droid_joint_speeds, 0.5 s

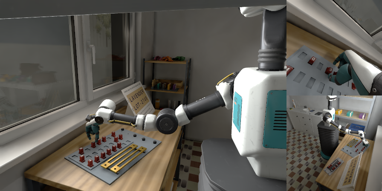R joints 59 -3 41 -18 -62 27, 726 -235 62, 0 0 -100, 93 -37 0, 22, tips 15 21 124, 15 73 125, 7 43 74, -10 40 66, -21 39 60. Torso joints 287. Base. Camera 254 582 544, 22 -94 -25, -97 -23 2

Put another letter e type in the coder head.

[0.01, 0.01, -0.17, 0.00, 0.16, 0.03, 0.84, 0.000, 0.008, 0.000, 0.000, -0.007, 0.000, 0.000, 0.000, 0.000, 0.000, 0.000, 0.000, 0.000, 0.000, 0.000, 0.000, 0.000, 0.000, 0.000]
